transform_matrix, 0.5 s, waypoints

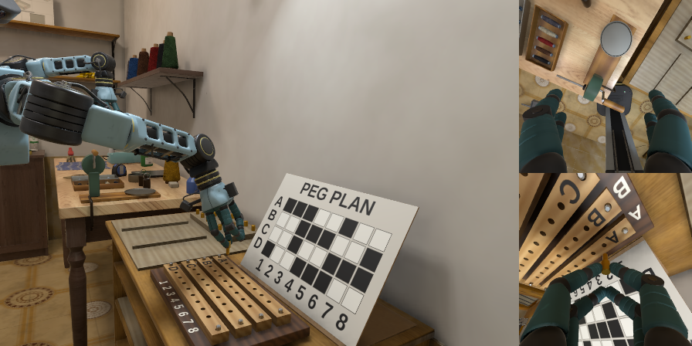R 317 -620 102, 16 -40 -90, 93 36 0, 7, tips 19 -11 130, 19 12 131, -19 6 128, -19 -5 128. L 479 110 340, 0 0 -100, 0 -100 0, 112, tips 19 66 131, 19 -66 131, -19 -66 131, -19 66 131. Base. Camera -327 -1101 383, 83 54 -15, 55 -84 4
right matrix: -0.326 0.932 0.158 0.317 0.840 0.362 -0.404 -0.620 -0.434 0.001 -0.901 0.102; gripper: 0.007; thumb: 0.019 -0.011 0.130; index: 0.019 0.012 0.131; middle: -0.019 0.006 0.128; ring: -0.019 -0.005 0.128
left matrix: 1.000 0.000 -0.002 0.479 0.000 -1.000 0.001 0.110 -0.002 -0.001 -1.000 0.340; gripper: 0.112; thumb: 0.019 0.066 0.131; index: 0.019 -0.066 0.131; middle: -0.019 -0.066 0.131; ring: -0.019 0.066 0.131
base: 0.000 0.000 0.000

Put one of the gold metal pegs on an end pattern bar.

right matrix: -0.316 0.937 0.149 0.315 0.843 0.349 -0.408 -0.621 -0.435 -0.003 -0.901 0.090; gripper: 0.000; thumb: 0.019 0.000 0.125; index: 0.019 -0.006 0.122; middle: -0.019 -0.005 0.122; ring: -0.019 0.006 0.122
left matrix: 1.000 0.000 -0.001 0.480 0.000 -1.000 0.002 0.111 -0.001 -0.002 -1.000 0.340
